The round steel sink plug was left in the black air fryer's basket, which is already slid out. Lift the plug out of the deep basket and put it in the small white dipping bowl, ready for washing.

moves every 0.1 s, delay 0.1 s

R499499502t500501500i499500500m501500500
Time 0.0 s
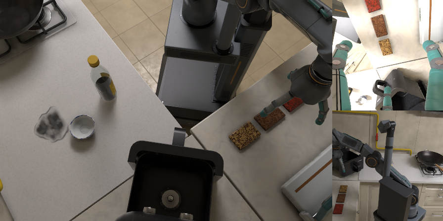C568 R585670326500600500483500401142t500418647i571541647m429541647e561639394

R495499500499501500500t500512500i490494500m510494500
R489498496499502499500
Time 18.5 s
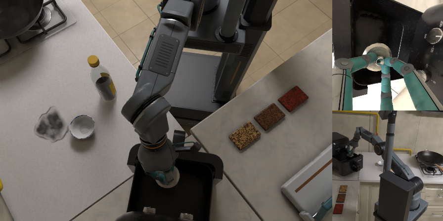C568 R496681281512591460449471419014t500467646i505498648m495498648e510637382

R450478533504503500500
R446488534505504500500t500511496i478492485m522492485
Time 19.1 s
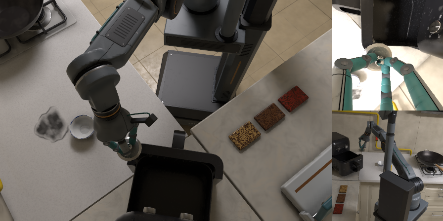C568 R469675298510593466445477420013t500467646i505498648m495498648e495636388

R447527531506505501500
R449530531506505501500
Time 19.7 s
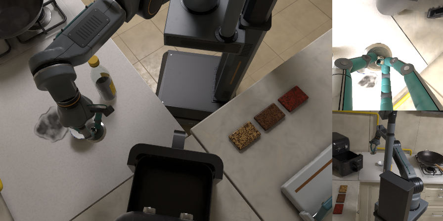C568 R442692314507597475438485423014t500467646i505498648m495498648e482643393

R467539527
R473535525501502501500t500510497i479493486m521493486
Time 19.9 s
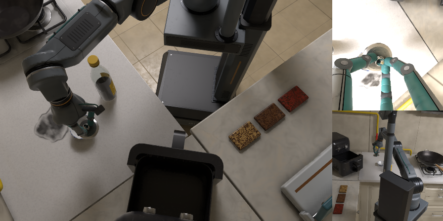C568 R435700319507597477437487424014t500467646i505498648m495498648e479644395

R479530520t500512497i477492485m523491485
R484525517t500514496i475491483m525490483
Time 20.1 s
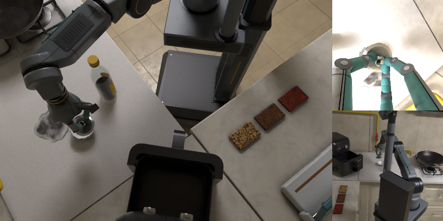C568 R430706323506597478436487424013t500467646i505498648m495498648e477643397

R489519512i474490482m526490482
R493513508t500509497i480494487m520493487
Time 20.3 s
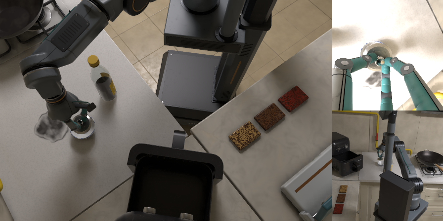C568 R427711326506597478436487425013t500468646i505498648m495498648e476643399

R498507504
hold
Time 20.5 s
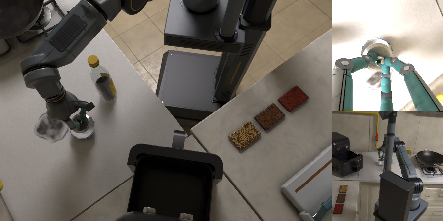C568 R426713327506597478436487425013t500467646i505498648m495498648e475643399

hold
hold
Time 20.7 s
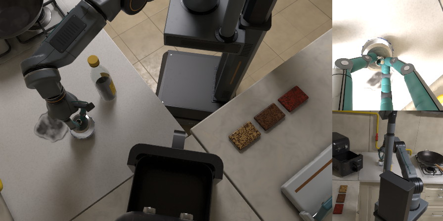C568 R426714327506597478436487425013t500467646i505498648m495498648e475643399

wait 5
R501501501
R500504501
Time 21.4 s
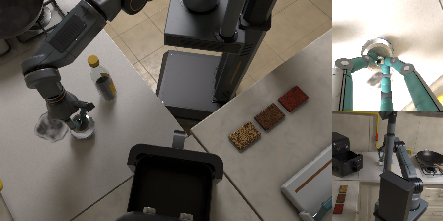C568 R426714327506597478436487425013t500467646i505498648m495498648e475643399

R500506501
R500506501
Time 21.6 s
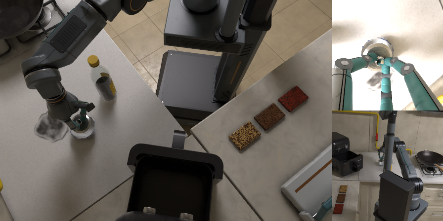C568 R426715327506597478436487425013t500467646i505498648m495498648e475644399

R500506502
R500506502
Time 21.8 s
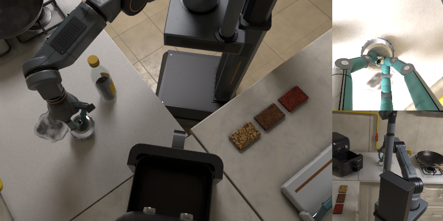C568 R426716327506597478436487425013t500467646i505498648m495498648e475644399

R500507501
R500507501
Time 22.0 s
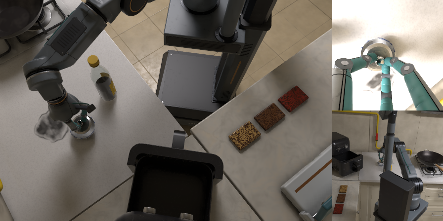C568 R426717327506597478436487425013t500467646i505498648m495498648e475644399

R500508501
R500508501
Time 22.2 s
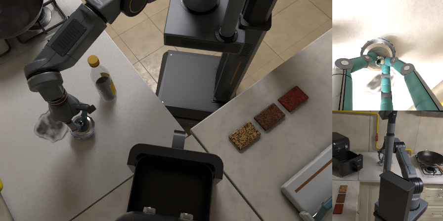C568 R426719327506597478436487425013t500467646i505498648m495498648e475645398

R500509501
R501509501
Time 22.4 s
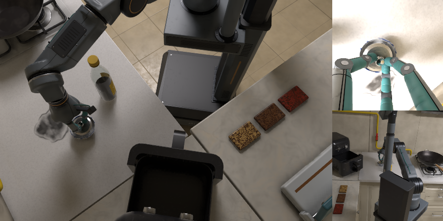C568 R426721327506597478436487425013t500467646i505498648m495498648e474646398

R501508502
R501507502
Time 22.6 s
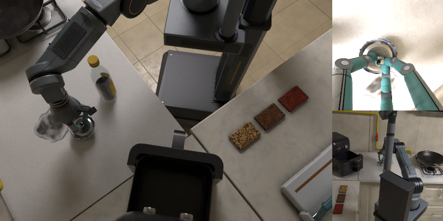C568 R426723327506597478436487425013t500467646i505498648m495498648e474646398

hold
hold
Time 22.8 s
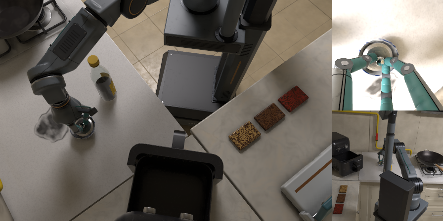C568 R426724327506597478436487425013t500467646i506498648m495499648e474646398

hold
hold
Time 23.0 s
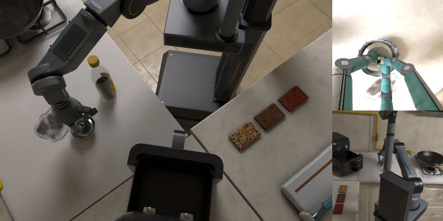C568 R426724327506597478436487425013t500467646i506498648m495499648e474646398

Rt500504499i489496495m510496495
Rt500499500i499500500m501500500
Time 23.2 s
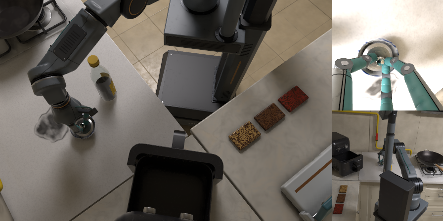C568 R426724327506597478436487425013t500467646i506498648m495499648e474646398

Rt500498500i502501500m498501500
Rt500496500i503502499m497502499
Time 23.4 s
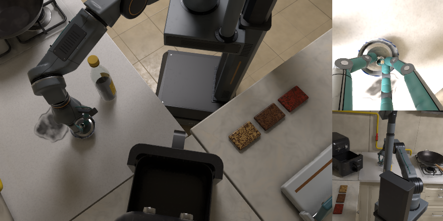C568 R426724327506597478436487425015t500466646i507499649m494499649e474646398

Rt500490500i511508498m488508498
Rt500487500i522516498m478515498
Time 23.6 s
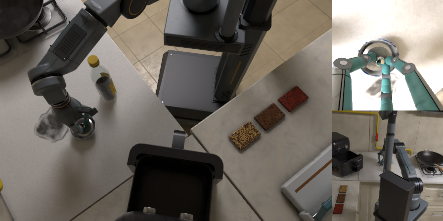C568 R426724327506597478436487425019t500464646i509500648m492501648e474646398

Rt500493500i520515499m479515499
Rt500499501i513510500m487510500
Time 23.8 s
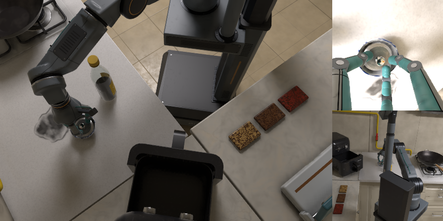C568 R426724327506597478436487425044t500456646i521509647m480509647e474646398

Ri505505500
Rt500500501i501502500m497503501
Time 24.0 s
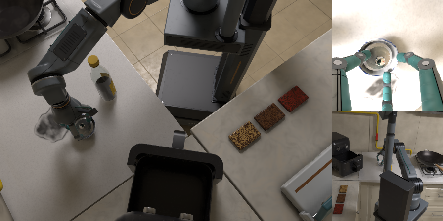C568 R426724327506597478436487425055t500456646i528515647m474514646e474646398

Rm497503500
hold
Rm496503501
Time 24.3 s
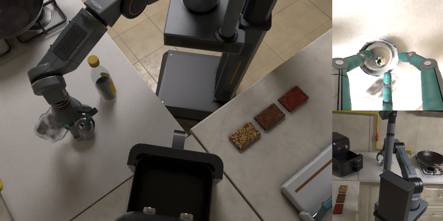C568 R426724327506597478436487425056t500456647i529516647m473516646e474646398

Rt500499500m496503501
hold
Rm496503501
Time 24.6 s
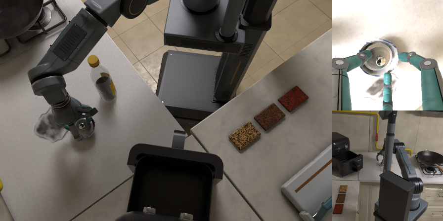C568 R426724327506597478436487425056t500456647i529516647m473516646e474646398

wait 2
Rt500498500m496503502
hold
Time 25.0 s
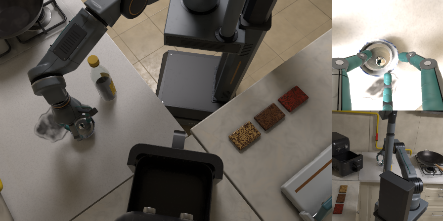C568 R426724327506597478436487425057t500456647i529516647m472516646e474646398

Rm496503502
Rm496503501
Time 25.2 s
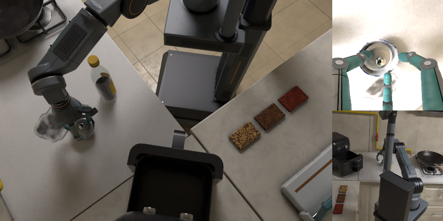C568 R426724327506597478436487425057t500456647i529516647m472516647e474646398

Rt500498500
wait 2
Rm496503501
Rt500498500
Rm495503501
hold
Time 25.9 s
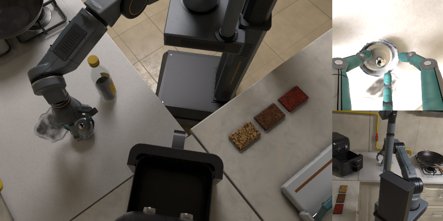C568 R426724327506597478436487425058t500456646i529516647m472516647e474646398

hold
Rm496503501
